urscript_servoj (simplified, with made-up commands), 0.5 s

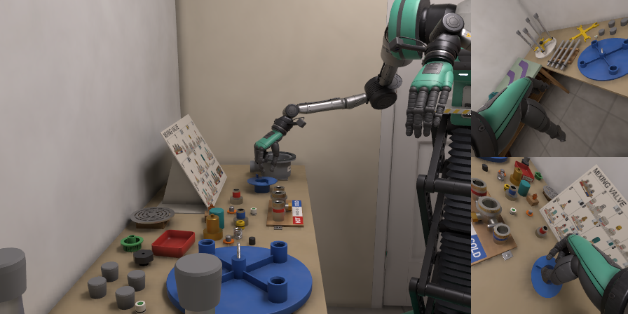R joints -39 18 55 95 58 -49 -26, 152 -630 95, 0 0 -100, 87 -50 0, 9, tips 15 30 124, 15 64 126, 7 43 74, -10 41 66, -21 39 60. L joints 57 11 -58 99 22 -99 60, 495 -40 344, 0 0 -100, -100 0 0, 96, tips 15 12 123, 21 -106 124, 4 -106 125, -13 -107 122, -28 -104 102. Torso joints 363. Base. Camera 1491 199 508, -79 -57 -23, -58 81 -2
right: servoj([-0.6805, 0.3201, 0.9571, 1.6530, 1.0099, -0.8512, -0.4483])
right: rq_move(231)
right: set_thumb([0.015, 0.030, 0.124])
right: set_index([0.015, 0.064, 0.126])
right: set_middle([0.007, 0.043, 0.074])
right: set_ring([-0.010, 0.041, 0.066])
right: set_little([-0.021, 0.039, 0.060])
left: servoj([0.9962, 0.1983, -1.0161, 1.7350, 0.3825, -1.7321, 1.0460])
left: rq_move(0)
left: set_thumb([0.015, 0.012, 0.123])
left: set_index([0.021, -0.106, 0.124])
left: set_middle([0.004, -0.106, 0.125])
left: set_ring([-0.013, -0.107, 0.122])
left: set_little([-0.028, -0.104, 0.102])
set_torso([0.363])
set_base([0.000, 0.000, 0.0000])

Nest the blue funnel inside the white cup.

right: servoj([-0.6368, 0.3248, 0.9163, 1.5555, 1.0153, -0.7978, -0.4958])
right: rq_move(238)
right: set_thumb([0.015, 0.033, 0.124])
right: set_index([0.015, 0.061, 0.126])
right: set_middle([0.006, 0.044, 0.074])
right: set_ring([-0.010, 0.041, 0.065])
set_base([0.000, 0.000, 0.0001])
